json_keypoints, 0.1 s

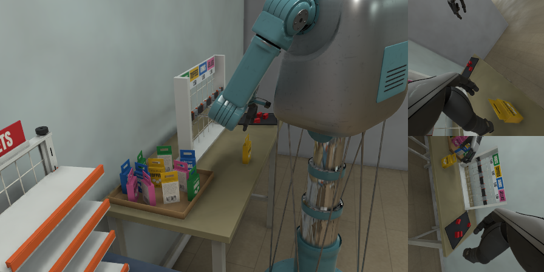R 358 -438 286, 44 -28 -85, 59 80 4, 24, tips 15 20 124, 15 74 126, 6 43 74. L 352 31 173, 19 10 -98, -50 87 -1, 72, tips 16 -3 125, 24 -90 126, 7 -90 126. Base. Camera -557 990 703, 71 -57 -40, -64 -77 -4
{"right": {"points": [305.5, -404.1, 388.1, 344.8, -456.0, 284.9, 371.1, -420.5, 286.5], "thumb": [15.2, 19.5, 124.5], "index": [15.1, 74.1, 125.6], "middle": [6.1, 43.4, 74.2]}, "left": {"points": [329.0, 19.2, 289.9, 329.1, 71.2, 172.3, 375.0, -8.7, 173.1], "thumb": [15.5, -2.9, 124.6], "index": [24.1, -89.8, 125.6], "middle": [6.9, -90.0, 125.6]}, "base": [0.0, 0.0, 0.000]}

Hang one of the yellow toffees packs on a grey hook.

{"right": {"points": [305.6, -404.2, 388.1, 344.9, -456.1, 284.9, 371.2, -420.6, 286.5], "thumb": [15.7, 19.1, 124.4], "index": [15.1, 74.2, 125.6], "middle": [6.0, 43.3, 74.2]}, "left": {"points": [317.1, 12.6, 268.8, 328.1, 71.6, 155.1, 374.0, -8.4, 155.4], "thumb": [15.6, -2.9, 124.6], "index": [24.1, -90.0, 125.6], "middle": [6.9, -90.3, 125.7]}, "base": [0.1, -0.1, 0.000]}
